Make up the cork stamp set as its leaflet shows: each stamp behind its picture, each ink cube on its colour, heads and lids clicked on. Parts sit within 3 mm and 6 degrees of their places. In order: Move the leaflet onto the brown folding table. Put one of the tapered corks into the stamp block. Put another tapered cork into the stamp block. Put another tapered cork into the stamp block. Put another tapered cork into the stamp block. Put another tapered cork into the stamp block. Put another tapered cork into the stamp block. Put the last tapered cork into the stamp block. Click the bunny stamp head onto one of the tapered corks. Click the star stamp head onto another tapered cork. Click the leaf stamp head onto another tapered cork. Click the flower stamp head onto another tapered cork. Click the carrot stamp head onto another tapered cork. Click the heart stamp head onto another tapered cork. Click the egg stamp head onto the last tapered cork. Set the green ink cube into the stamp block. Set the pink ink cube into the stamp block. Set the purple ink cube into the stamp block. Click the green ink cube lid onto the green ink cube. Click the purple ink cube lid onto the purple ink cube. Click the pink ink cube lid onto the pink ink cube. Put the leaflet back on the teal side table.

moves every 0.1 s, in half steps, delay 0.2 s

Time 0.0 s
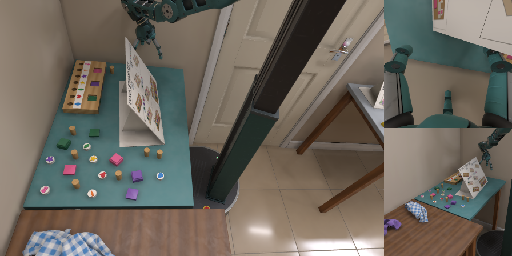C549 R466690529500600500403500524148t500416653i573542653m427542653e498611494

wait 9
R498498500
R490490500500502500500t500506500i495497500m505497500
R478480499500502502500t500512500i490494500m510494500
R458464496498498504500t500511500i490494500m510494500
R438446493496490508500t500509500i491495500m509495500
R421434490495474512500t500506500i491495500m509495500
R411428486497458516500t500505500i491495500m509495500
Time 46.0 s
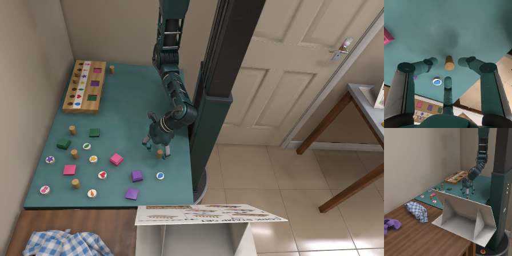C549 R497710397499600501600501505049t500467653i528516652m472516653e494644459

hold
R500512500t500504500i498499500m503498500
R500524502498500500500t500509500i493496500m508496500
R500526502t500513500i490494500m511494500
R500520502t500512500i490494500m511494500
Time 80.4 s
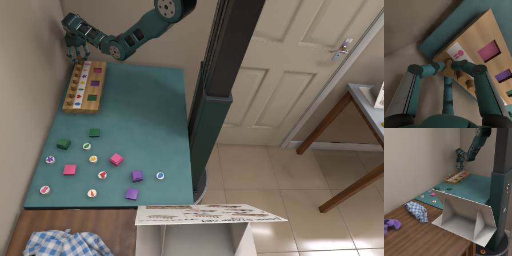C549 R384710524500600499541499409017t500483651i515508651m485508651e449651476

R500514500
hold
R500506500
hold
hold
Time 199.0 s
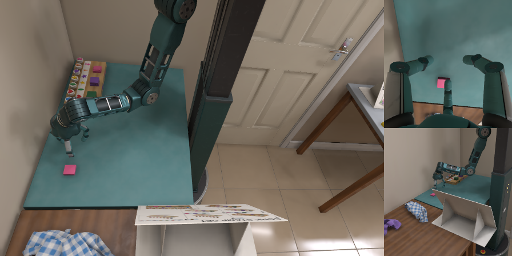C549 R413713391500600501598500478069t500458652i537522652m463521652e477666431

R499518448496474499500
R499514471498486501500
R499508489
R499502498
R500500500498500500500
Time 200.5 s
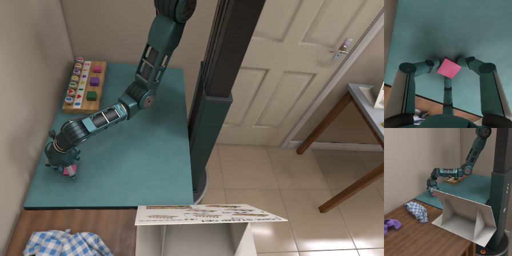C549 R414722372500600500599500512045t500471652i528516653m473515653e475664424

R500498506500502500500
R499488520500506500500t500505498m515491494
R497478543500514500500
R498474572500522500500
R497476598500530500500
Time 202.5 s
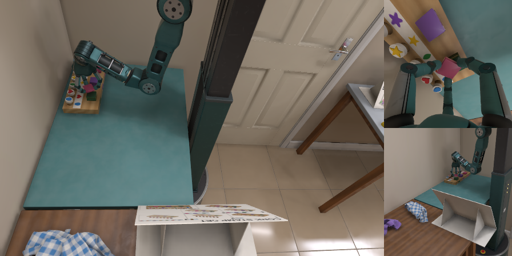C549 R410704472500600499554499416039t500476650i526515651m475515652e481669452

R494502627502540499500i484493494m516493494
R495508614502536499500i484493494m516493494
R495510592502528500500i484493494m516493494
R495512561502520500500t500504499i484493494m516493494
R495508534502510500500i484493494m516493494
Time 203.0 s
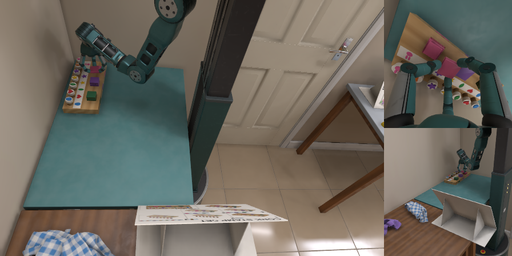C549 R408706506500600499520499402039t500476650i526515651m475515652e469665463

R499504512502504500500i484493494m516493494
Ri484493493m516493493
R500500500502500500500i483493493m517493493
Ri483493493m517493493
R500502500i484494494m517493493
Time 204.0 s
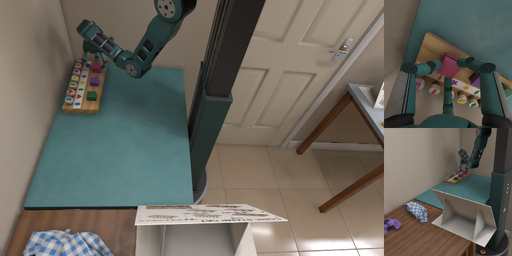C549 R407709515500600500510500401039t500476650i526515651m475515651e466663467

R500510500i483494494m517494494
R500510500i483494494m517494494
R500508500i483494494m517494494
R500510500i483494494m517494494
Ri483494494m517494494
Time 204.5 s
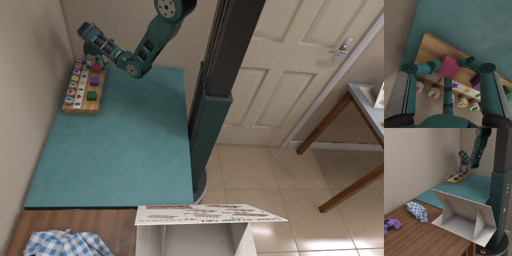C549 R408711516500600500510500401039t500476650i526515651m475514651e467663467

Ri483494494m517494494
Ri483494494m517494494
Ri485495495m515495495
R500506498t500502499i493498498m507498498
R500504498t500499500i500500501m500500501
R500502498i501500500m499500500
Rt500498500i501501500m499501500
R500500498t500498500i501501499m498501499
R500498500t500496500i503502500m497502500
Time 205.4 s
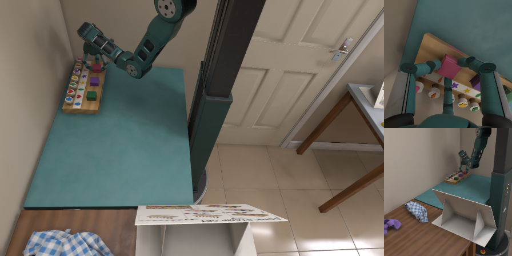C549 R408711516500600500510500401041t500475650i527516652m474515652e467663467

R500492500
R500486500t500496500m499501500
R498482500t500495501i500500501m499501500
R499480498t500495502
R499486498t500496502m499501501
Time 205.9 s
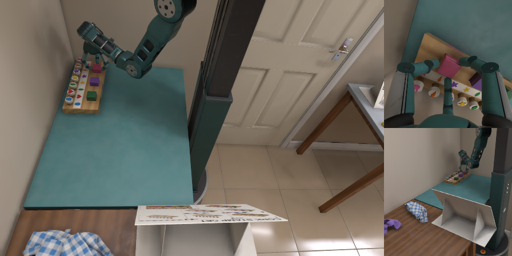C549 R408710515500600500510500401049t500471650i530518652m471517652e467663467

Ri501500500
hold
hold
Rt500504500i496498500m504498500
Rt500509500i491495500m508495500
Rt500512500i490494500m511494500
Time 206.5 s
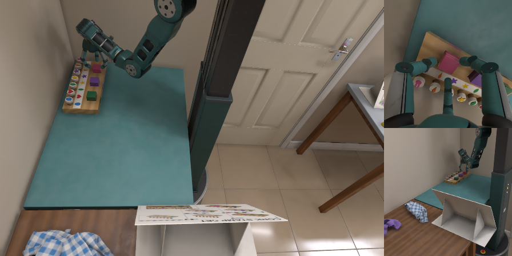C549 R407707515500600500510500401054t500465652i531518653m469518653e466663467

Rt500512500i489494500m511494500
Rt500509500i491495500m509495500
Rt500510496i486492494m513492494
Rt500502500i498499500m503499500
Rt500503499i495497498m505497498
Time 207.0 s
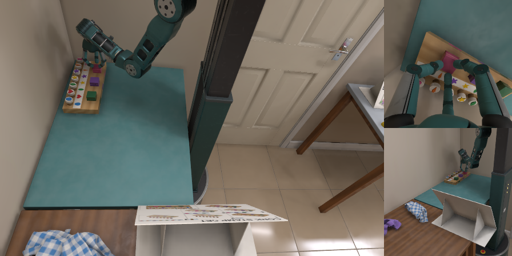C549 R407707515500600500510500401023t500481652i517510653m483510653e466663467

Rt500513494i484491491m516491491
Rt500500501i501500501m499500501
Rt500503499i495497498m505497498
Rt500494504i507504504m493504504
Ri505503503
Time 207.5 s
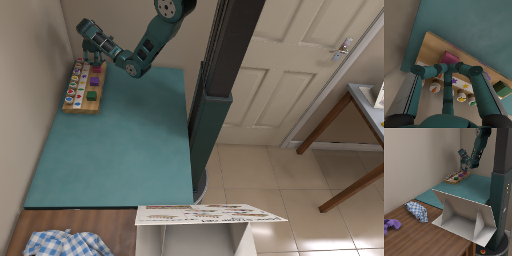C549 R407707515500600500510500401004t500488650i508505649m492505649e466663467

R500504500
R500508498
R500510498
R500512498
R500516498
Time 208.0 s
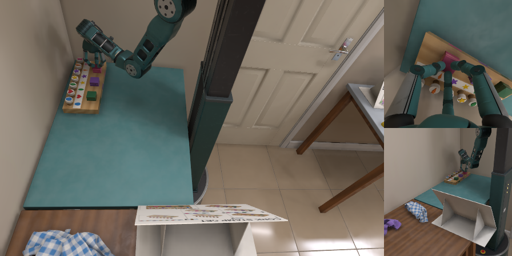C549 R407708515500600500510500401014t500485652i513508652m487508652e466663467

R500520498t500499500
R500522498
R502522499i501501501m499500501
hold
R500518498t500501500i499500500m501500500
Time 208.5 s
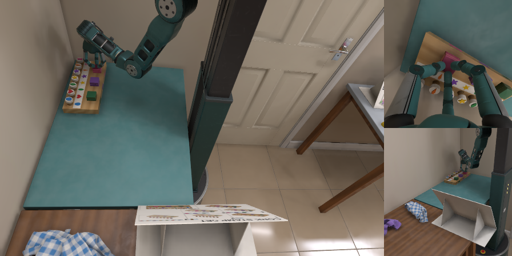C549 R407708515499600501510501401014t500485652i513508652m487508652e466663467

R500512498t500504499i495497498m505497498
R500506498t500507497i490495495m510494495
R500496498t500508497i490494495m510494495
R501488496t500497502i505503503m495503503
R500488498t500494503i507504504m493504504
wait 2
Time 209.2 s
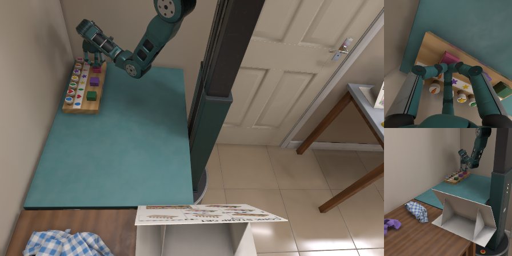C549 R407707515500600500510500401002t500490650i507504649m493504649e466663467

hold
R505488495500492500500t500495500i504502500m496502500
R516476487500484500500t500490500i509505500m491505500
R530472479500470500500t500485500i513508500m487508500
R540474473500460500500t500483500i516509500m484509500
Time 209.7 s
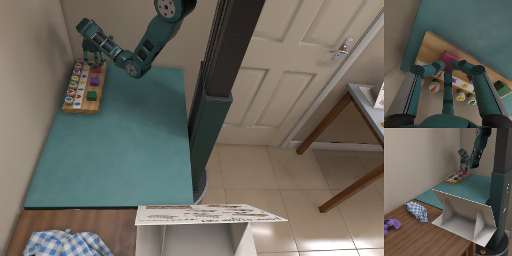C549 R408706514500600500513500401016t500483653i514508652m486508653e467663467

R535482476500466500500t500487500i513507500m487507500
R523490483498478500500
R510496492498488500500
hold
hold
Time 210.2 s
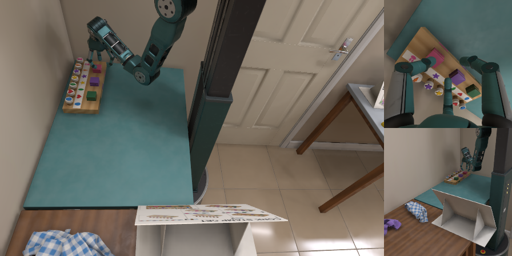C549 R416700509500600500540500408058t500463653i532518652m468518653e476667462

hold
hold
B494500498
B483500495
B470500490
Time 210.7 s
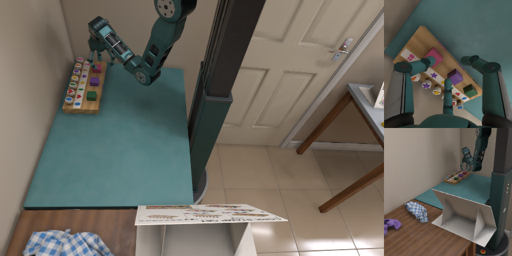C549 R416700508500600500541500409060t500462653i533519652m467519653e477667462

B460501485
B451501481
R504498501500500500500 B444501481
R500500500 B439501481
B436501480
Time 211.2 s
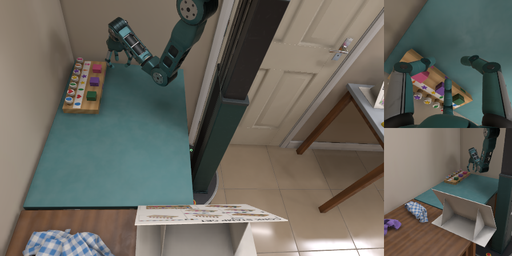C549 R439700514500600500537500407060t500462653i533519652m467519653e494667464

B437501480
B439501480
R500500500 B444501482
B451501484
B460501488
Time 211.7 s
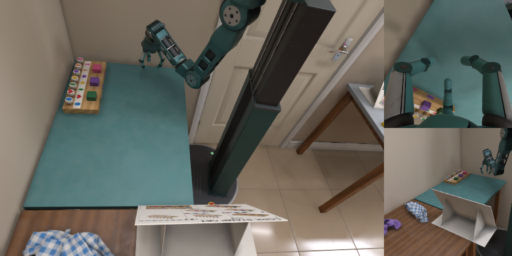C549 R475700520500600500531500405060t500462653i533519652m467519653e529667467

B471501492
B483501496
R494502499 B494500501
B498500509
B497500520
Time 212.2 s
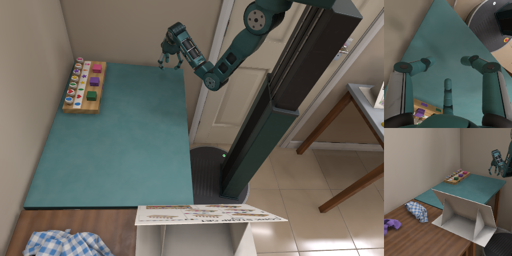C549 R499699522500600500526500404060t500462653i533519652m467519653e550667467

B495500531
B493500542
R503498496 B491500552
B489500560
B488500566
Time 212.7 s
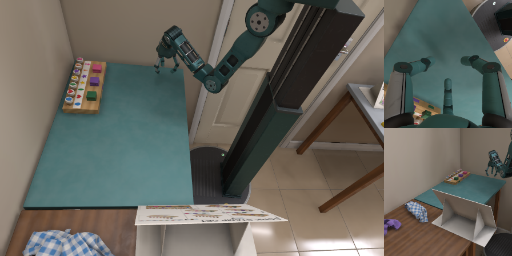C549 R493700512500600500537500407060t500462653i533519652m467519653e550667463

B488500572
B487499576
B486499578
B486499577
B487499575
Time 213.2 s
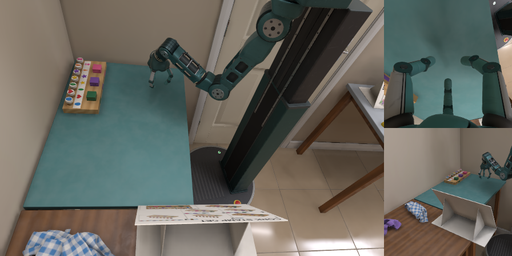C549 R487700484500600500560500420060t500462653i533519652m467519653e555667453

B487499572
B488499567
B489500560
B491500551
B493500541
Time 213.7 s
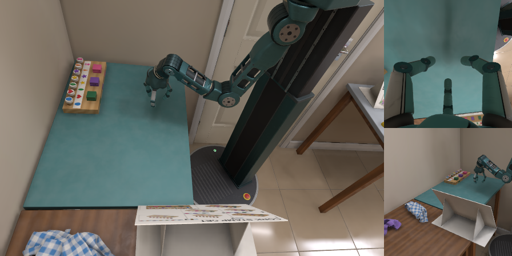C549 R488700456500600500579500439060t500462653i533519652m467519653e562667444

B495500530
R499500501 B496500519
hold
R500500503
hold
